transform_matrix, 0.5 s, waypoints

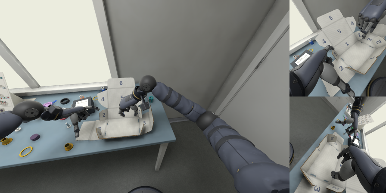R 483 43 128, 8 -3 -100, 3 100 -2, 31, tips 15 15 124, 15 78 125, 6 44 75, -10 40 66, -21 39 60. L 465 260 111, -18 -35 -92, -93 37 4, 96, tips 29 32 113, 26 -132 105, 6 -44 74, -10 -40 66, -20 -38 90. Base. Camera 135 -7 551, 76 -8 -65, -10 -99 0
right matrix: -0.996 0.035 0.078 0.483 0.033 0.999 -0.027 0.043 -0.079 -0.024 -0.997 0.128; gripper: 0.031; thumb: 0.015 0.015 0.124; index: 0.015 0.078 0.125; middle: 0.006 0.044 0.075; ring: -0.010 0.040 0.066; little: -0.021 0.039 0.060
left matrix: -0.323 -0.930 -0.177 0.465 -0.861 0.366 -0.352 0.260 0.392 0.039 -0.919 0.111; gripper: 0.096; thumb: 0.029 0.032 0.113; index: 0.026 -0.132 0.105; middle: 0.006 -0.044 0.074; ring: -0.010 -0.040 0.066; little: -0.020 -0.038 0.090
base: 0.000 0.000 0.000

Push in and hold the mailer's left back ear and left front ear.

right matrix: -0.994 0.027 0.104 0.480 0.024 0.999 -0.029 0.070 -0.105 -0.027 -0.994 0.033; index: 0.015 0.079 0.125; middle: 0.006 0.043 0.074
left matrix: -0.181 -0.968 -0.174 0.491 -0.898 0.234 -0.373 0.282 0.402 0.088 -0.911 0.041; thumb: 0.028 0.033 0.113; index: 0.027 -0.138 0.101; middle: 0.006 -0.044 0.075; little: -0.020 -0.040 0.096
